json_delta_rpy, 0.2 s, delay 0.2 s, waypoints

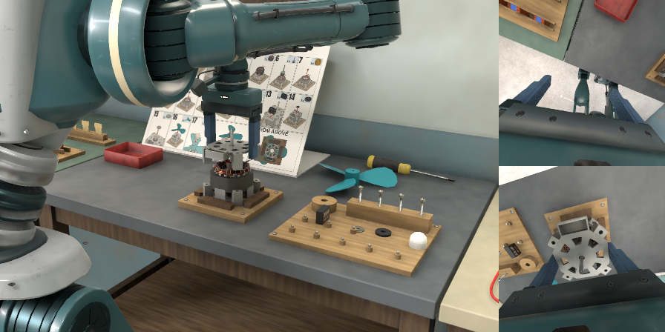R 379 -189 115, 0 -1 -100, 17 98 -1, 86. L 320 200 245, 0 0 -100, 0 -100 0, 110. Base. Camera -601 -594 435, 89 33 -32, 35 -93 1

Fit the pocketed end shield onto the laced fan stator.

{"right": {"position": {"x": -0.3, "y": 0.3, "z": -14.8}, "rotation": {"roll": -0.2, "pitch": 0.2, "yaw": 0.0}, "grip": 0.74}, "left": {"position": {"x": 0.1, "y": -0.3, "z": 0.1}}, "base": {"forward": -0.1, "left": -0.4, "turn_left": 0.0}}
